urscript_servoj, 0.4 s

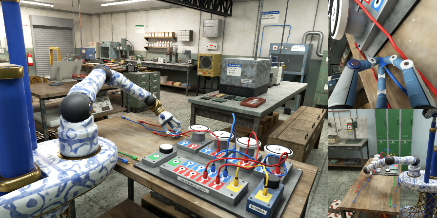R joints -43 72 -51 81 0 47 -81, 620 -55 886, 12 -73 -67, -11 66 -74, 11, tips 0 -14 144, 12 5 146, -12 4 146. Torso joints 571. Base. Camera -369 -773 1363, 74 62 -26, 65 -76 3
servoj([-0.7574, 1.2509, -0.8848, 1.4062, 0.0015, 0.8171, -1.4164])
rq_move(236)
set_thumb([0.000, -0.014, 0.144])
set_index([0.012, 0.005, 0.146])
set_middle([-0.012, 0.004, 0.146])
set_torso([0.571])
set_base([0.000, 0.000, 0.0000])

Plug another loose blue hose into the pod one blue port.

servoj([-0.7621, 1.2199, -0.8921, 1.4174, -0.0098, 0.8291, -1.4285])
rq_move(255)
set_thumb([0.000, -0.005, 0.140])
set_index([-0.007, -0.004, 0.134])
set_middle([0.007, -0.005, 0.134])
set_base([0.000, 0.000, -0.0002])
